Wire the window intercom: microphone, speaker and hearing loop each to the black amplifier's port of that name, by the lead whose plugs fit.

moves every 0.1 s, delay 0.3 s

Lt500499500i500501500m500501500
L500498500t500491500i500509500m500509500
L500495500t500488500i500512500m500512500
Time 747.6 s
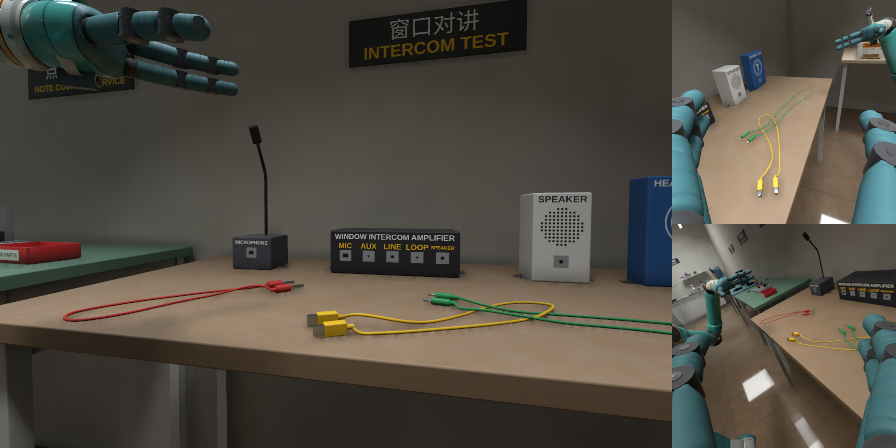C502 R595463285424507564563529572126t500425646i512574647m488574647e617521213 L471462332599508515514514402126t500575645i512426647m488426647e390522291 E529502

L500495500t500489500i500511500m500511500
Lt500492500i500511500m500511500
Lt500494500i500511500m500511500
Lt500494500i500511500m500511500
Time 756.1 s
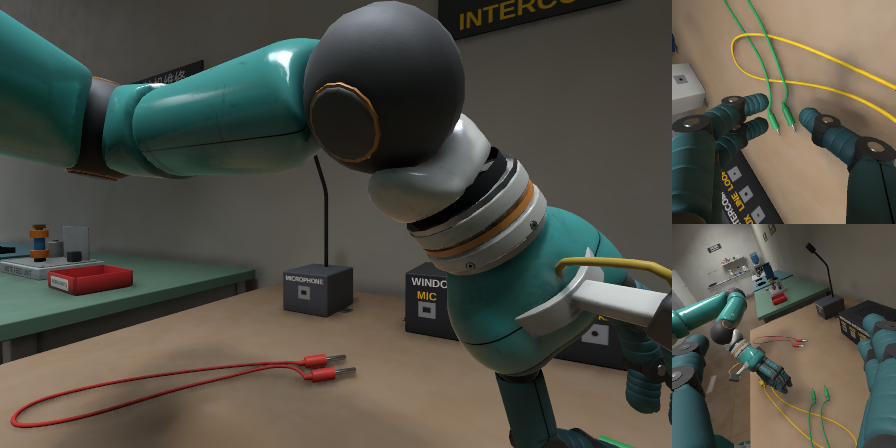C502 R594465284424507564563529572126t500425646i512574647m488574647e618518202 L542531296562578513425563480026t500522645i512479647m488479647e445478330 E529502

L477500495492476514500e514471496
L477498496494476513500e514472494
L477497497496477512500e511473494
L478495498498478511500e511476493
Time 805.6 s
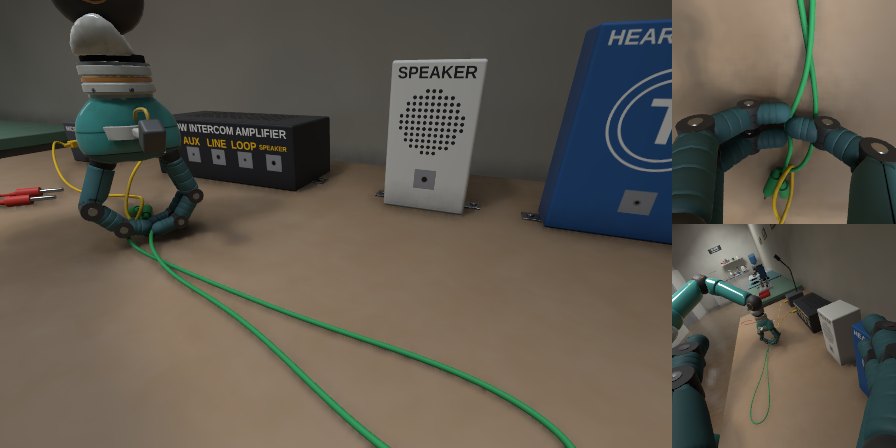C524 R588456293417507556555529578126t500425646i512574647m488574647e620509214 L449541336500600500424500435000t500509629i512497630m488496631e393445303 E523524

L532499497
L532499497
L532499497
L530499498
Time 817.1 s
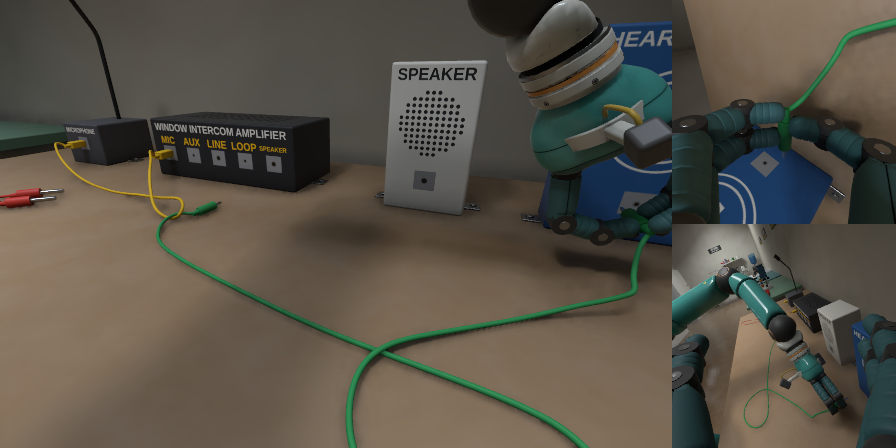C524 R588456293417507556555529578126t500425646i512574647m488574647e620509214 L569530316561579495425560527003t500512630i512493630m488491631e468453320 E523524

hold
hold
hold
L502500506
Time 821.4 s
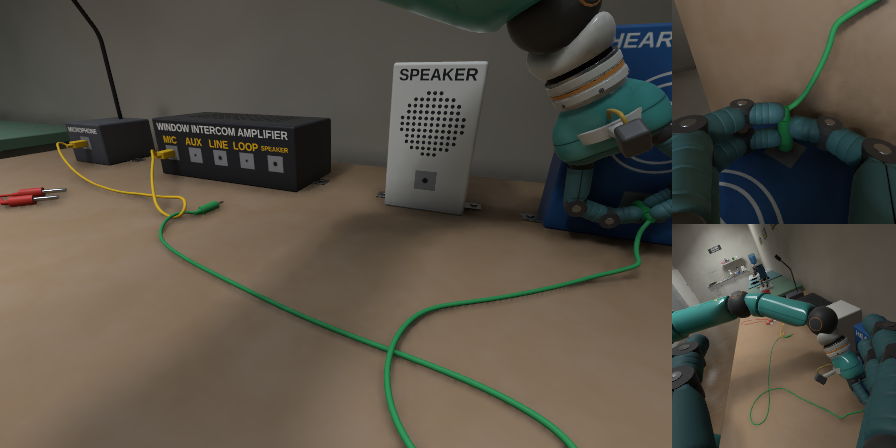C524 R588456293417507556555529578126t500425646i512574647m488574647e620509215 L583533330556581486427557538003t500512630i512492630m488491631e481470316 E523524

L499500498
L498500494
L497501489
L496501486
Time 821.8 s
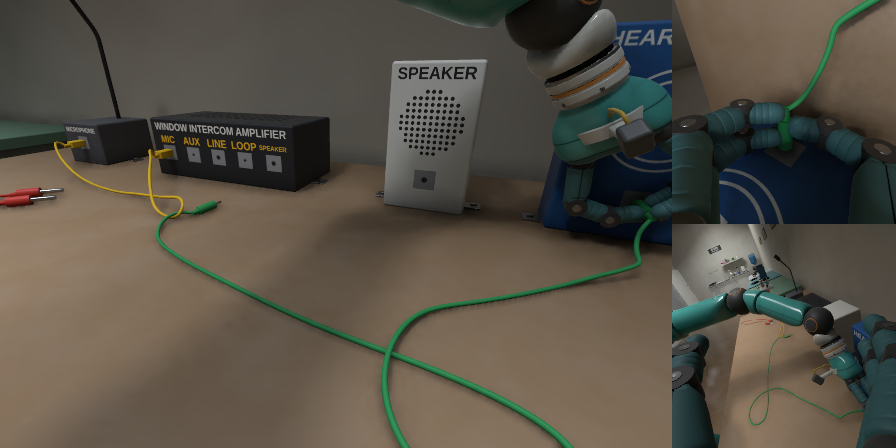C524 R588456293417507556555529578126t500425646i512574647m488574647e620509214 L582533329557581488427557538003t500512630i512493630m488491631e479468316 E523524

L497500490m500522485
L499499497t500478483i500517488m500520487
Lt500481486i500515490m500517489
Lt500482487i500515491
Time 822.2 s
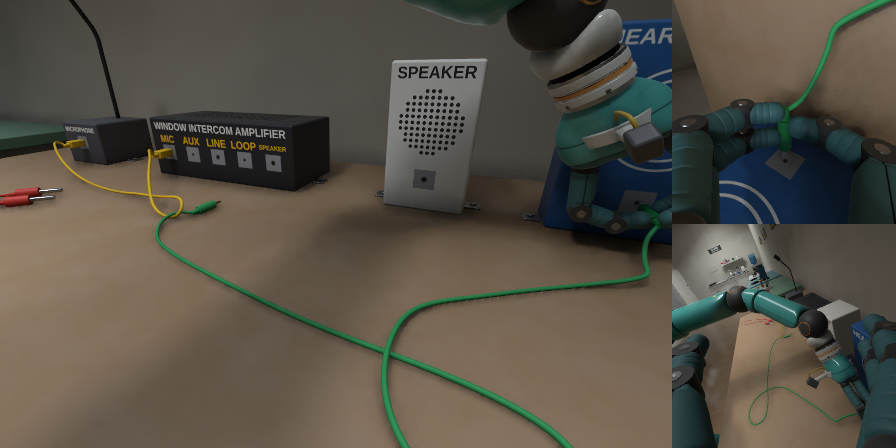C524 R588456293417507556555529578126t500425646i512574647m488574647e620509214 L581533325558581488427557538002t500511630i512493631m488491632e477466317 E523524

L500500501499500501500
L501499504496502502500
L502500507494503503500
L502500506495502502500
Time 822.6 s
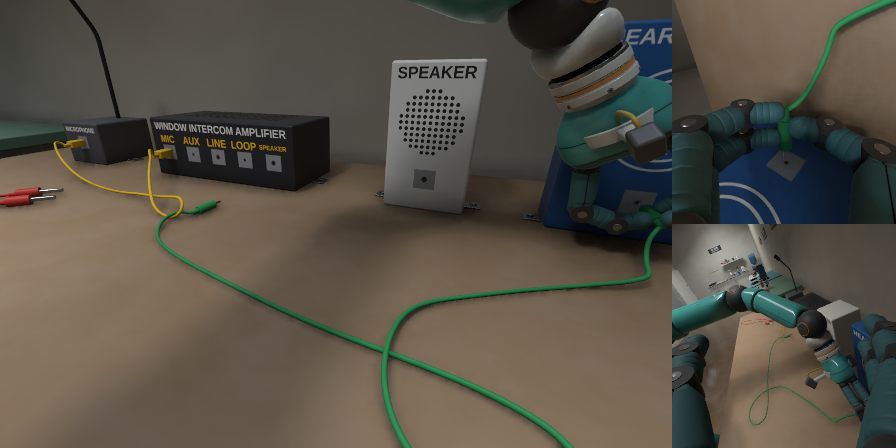C524 R588456293417507556555529578126t500425646i512574647m488574647e620509214 L580533325557581488427557538003t500512630i512493631m488491632e476466317 E523524

L502500504
L502500505t500480486i500515490m500518489
L502500506t500478483i500517488m500519487
Lt500477481i500519486m500521486
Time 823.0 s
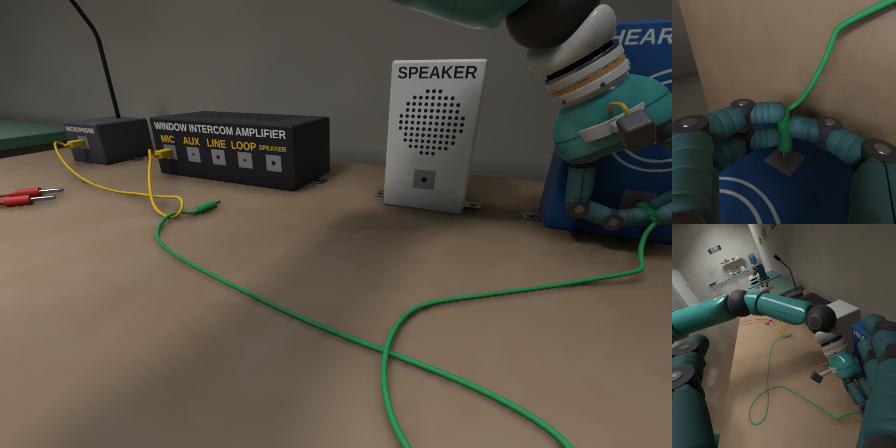C524 R588456293417507556555529578126t500425646i512574647m488574647e620509214 L581532327554582481427557536003t500512630i512493631m488491631e480469316 E523524

Lt500476480m500522485
hold
Li500520486
hold
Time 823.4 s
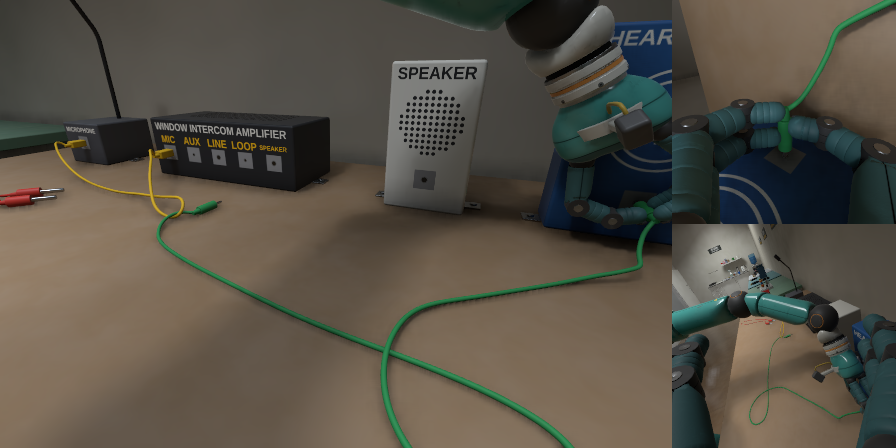C524 R588456293417507556555529578126t500425646i512574647m488574647e620509214 L581532328554582481427557536002t500511630i512493631m488491631e481470315 E523524

L502501504
L503501507
L503500509
L503499511
L504499513
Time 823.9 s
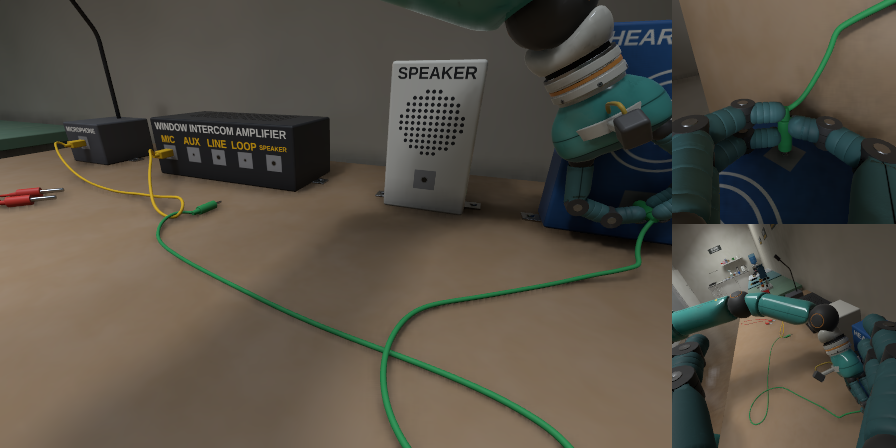C524 R588456293417507556555529578126t500425646i512574647m488574647e620509214 L581532328554582481427557536002t500511630i512493631m488491631e481470315 E523524

L504499515
L504499516
hold
hold
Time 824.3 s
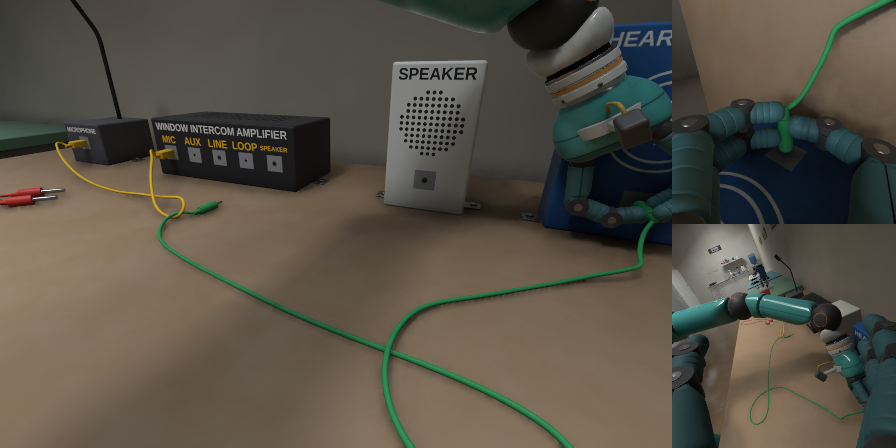C524 R588456293417507556555529578126t500425646i512574647m488574647e620509214 L582533329553582480426557537002t500511630i512493631m488491631e483471314 E523524

L504499516
L504499517
hold
L504499518
hold
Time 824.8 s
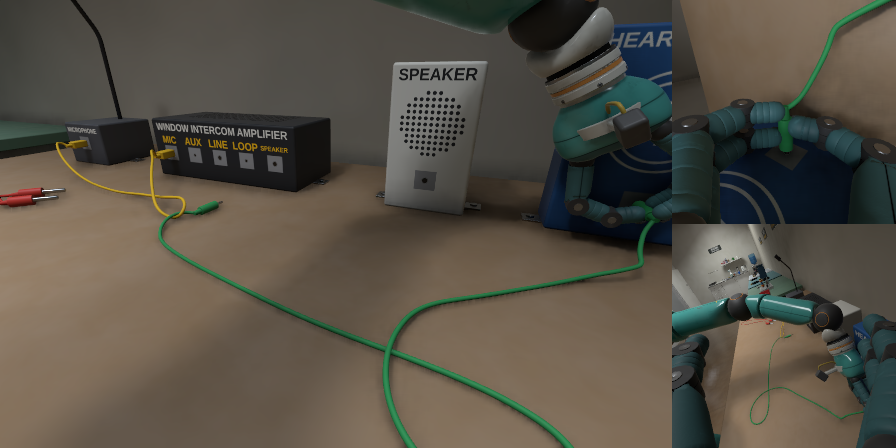C524 R588456293417507556555529578126t500425646i512574647m488574647e620509214 L582533329553582479426557537002t500511630i512493631m488492631e484472314 E523524

hold
hold
L505499518
L505499519
L505499520
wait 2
L503499516501499500500
L502499511
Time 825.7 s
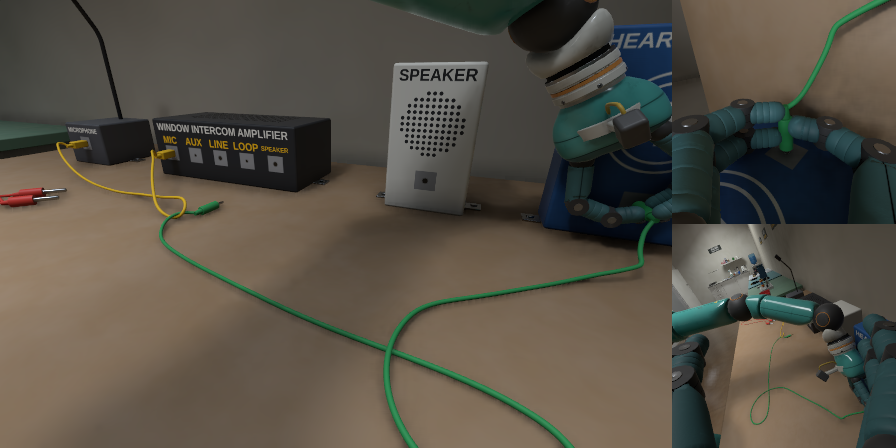C524 R588456293417507556555529578126t500425646i512574647m488574647e620509215 L583533330554582480427557537002t500512630i512493631m488492631e484472314 E523524

L501499507
L500499503e497494502
L499499499
L497500495
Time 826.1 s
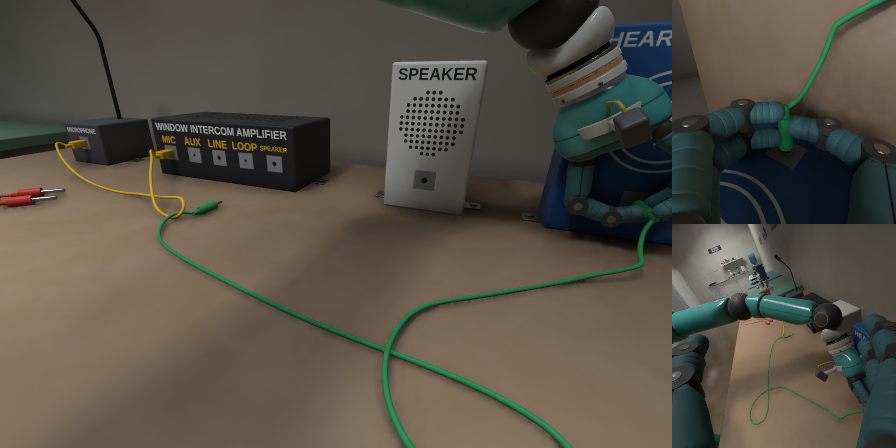C524 R588456293417507556555529578126t500425646i512574647m488574647e620509214 L582532329553582480426557536002t500511630i512493631m488492631e483471314 E523524

L497500491
L496500489t500477482i500518487m500521486
L497500492t500475479i500520485m500522484
L499500498t500478482i500518487m500520486
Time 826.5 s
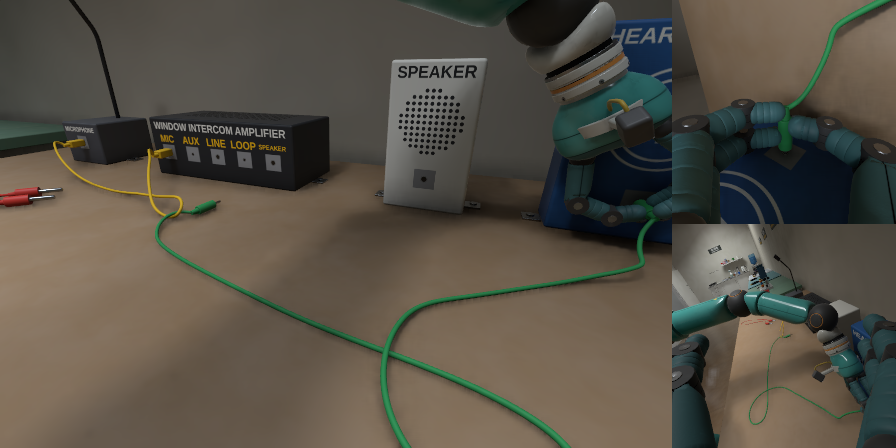C524 R588456293417507556555529578126t500425646i512574647m488574647e620509214 L581532328554582481426557536002t500511630i512493631m488491632e481469315 E523524

Lt500481486i500515490m500517489
hold
hold
hold
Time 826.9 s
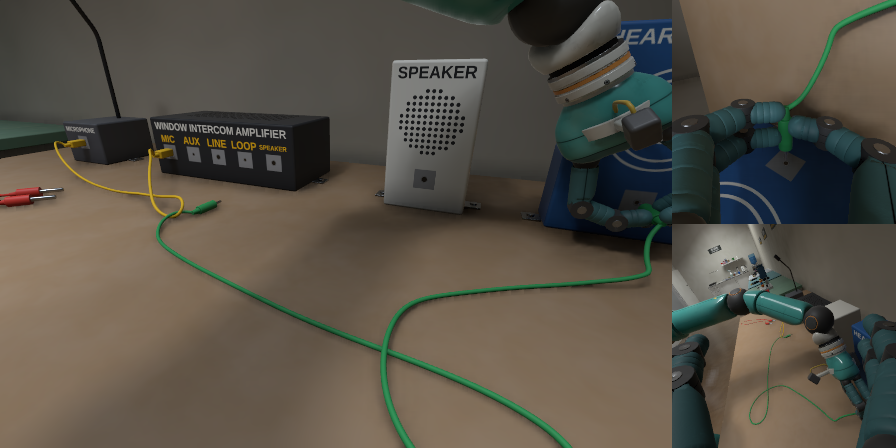C524 R588456293417507556555529578126t500425646i512574647m488574647e620509214 L580532325554582481426557536002t500512630i512493631m488491632e479468316 E523524

L501500503
L503500505
L503501506
L502500505
L502500505
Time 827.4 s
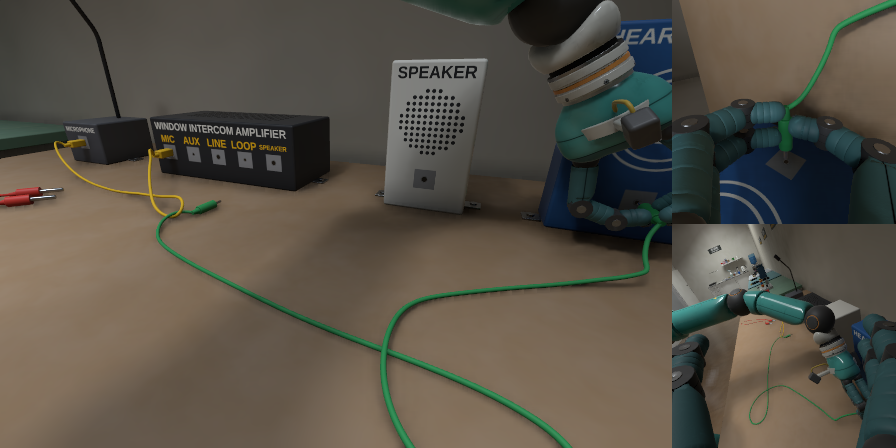C524 R588456293417507556555529578126t500425646i512574647m488574647e620509214 L581532326554582481426557536003t500512631i512493632m488491632e479468316 E523524

L502500505t500479484i500517488m500519488
L502500504t500477481i500519486m500521486
Lt500475479i500520484m500522484
hold
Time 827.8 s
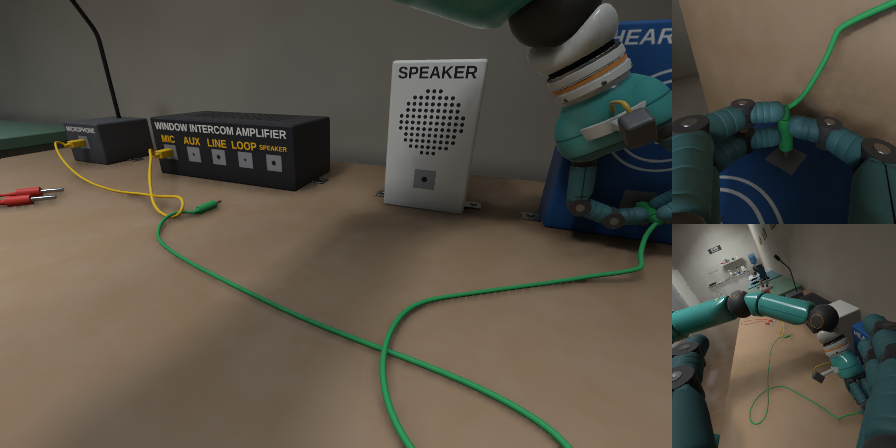C524 R588456293417507556555529578126t500425646i512574647m488574647e620509214 L582532328554582481426557536003t500512631i512493632m488491632e481470315 E523524

hold
L502500506
L503500508
L504499510
L504499513
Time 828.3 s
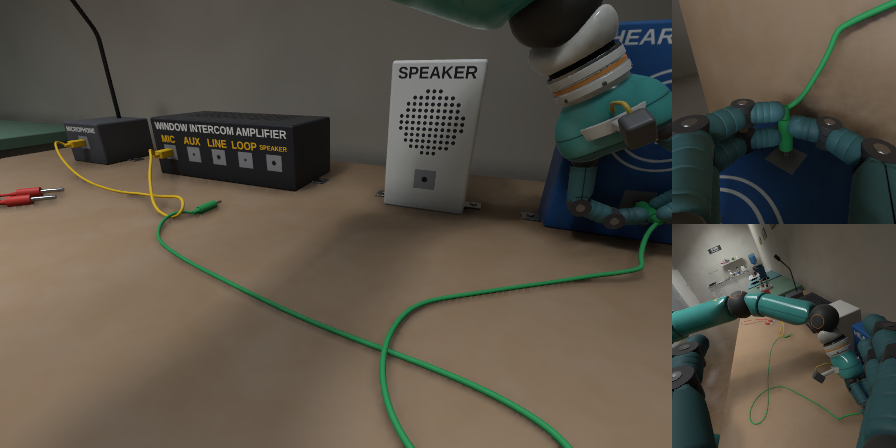C524 R588456293417507556555529578126t500425646i512574647m488574647e620509214 L582532328554582481426557536003t500512631i512493632m488491632e481470315 E523524

L504499514
L505498516
hold
hold
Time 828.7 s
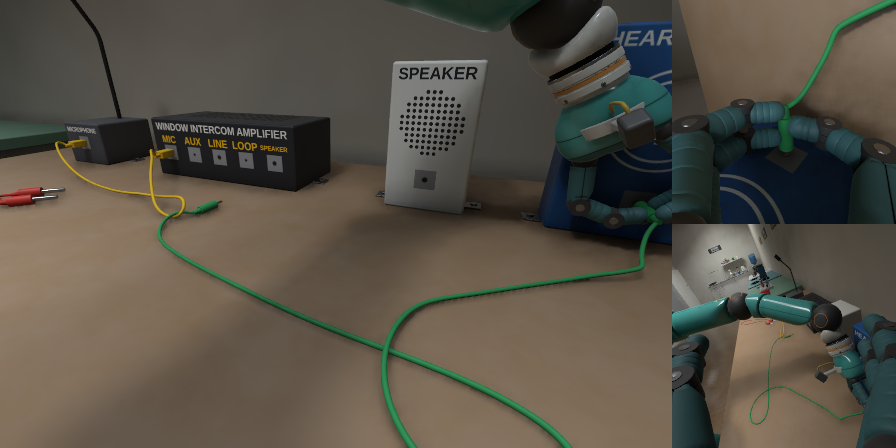C524 R588456293417507556555529578126t500425646i512574647m488574647e620509214 L582533328553582480426557536002t500512630i512492632m488492631e483471314 E523524

L504499516
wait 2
L503499513
L502499509
L501499505
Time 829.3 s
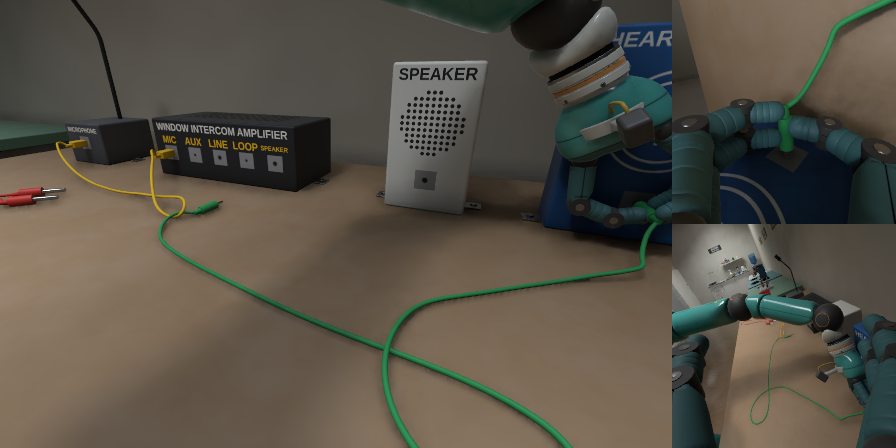C524 R588456293417507556555529578126t500425646i512574647m488574647e620509214 L583533329553582479426557537002t500512630i512492632m488492631e484471314 E523524

L500499502
L499500498e496494502
L498500494
L497500491t500476481i500519486m500521486
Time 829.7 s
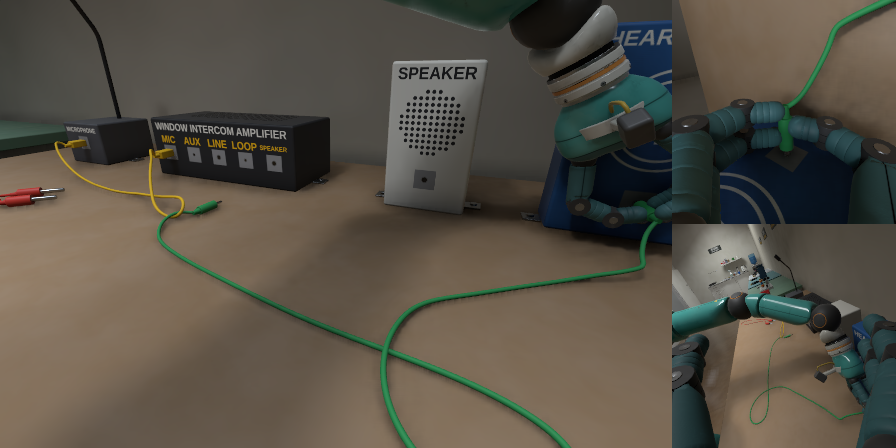C524 R588456293417507556555529578126t500425646i512574647m488574647e620509214 L582532328554582481426557536002t500512630i512492632m488492631e482470315 E523524

L497500489t500476480m500521485
L498500494
L499500498t500479484i500517489m500519488
Lt500481486i500515490m500517489
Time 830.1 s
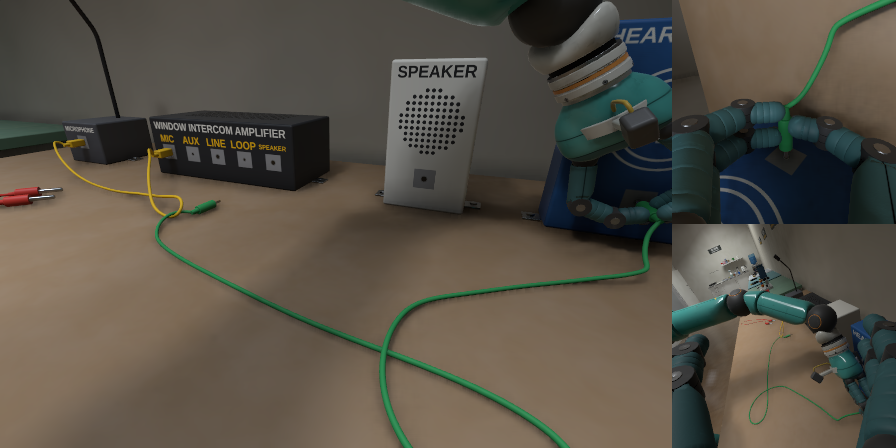C524 R588456293417507556555529578126t500425646i512574647m488574647e620509214 L581532326554582481426557536002t500512630i512493631m488492632e480468315 E523524

hold
L500500501
L501500505498503501500
L501501508496506501500
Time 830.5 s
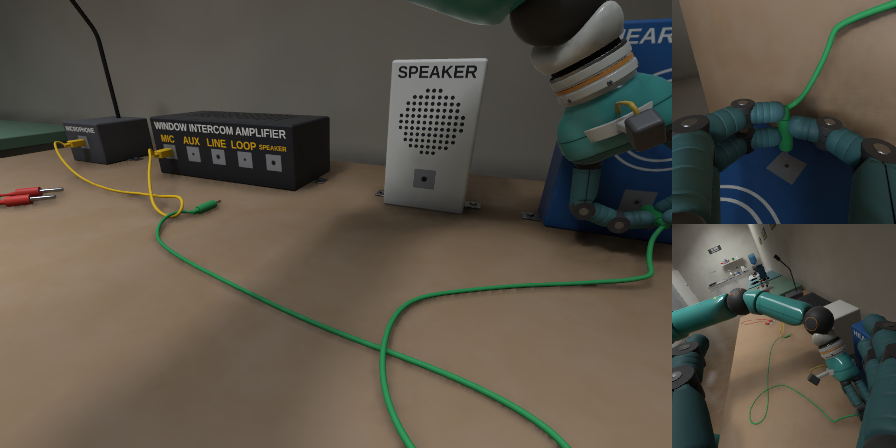C524 R588456293417507556555529578126t500425646i512574647m488574647e620509214 L581532325554582481426557536002t500512631i512493632m488492632e479468316 E523524

L501501507496505501500
L502500505
L502500506t500479484i500517488m500519488
L502501506t500477481i500519486m500520486
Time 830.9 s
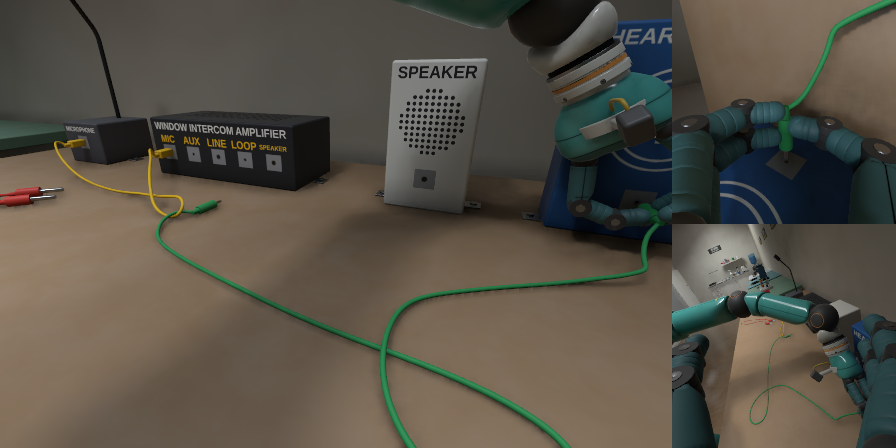C524 R588456293417507556555529578126t500425646i512574647m488574647e620509214 L581532327552582476427557538003t500512631i512493632m488492632e482470315 E523524

L502501506t500475479i500521484m500522484
hold
hold
hold
